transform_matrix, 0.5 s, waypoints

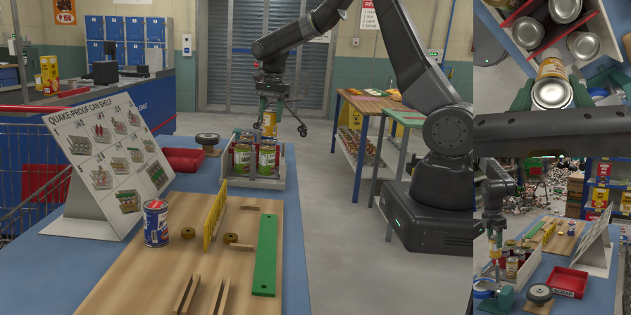R 497 -367 176, 0 0 -100, 88 -48 0, 52. Base. Camera 487 913 419, 9 -95 -29, -99 -11 4
matrix: 0.483 0.875 0.004 0.497 0.875 -0.483 0.002 -0.367 0.004 0.002 -1.000 0.176; gripper: 0.052
base: 0.000 0.000 0.000

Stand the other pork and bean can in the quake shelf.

matrix: 0.484 0.875 0.004 0.497 0.875 -0.484 -0.001 -0.366 0.001 0.004 -1.000 0.167; gripper: 0.042
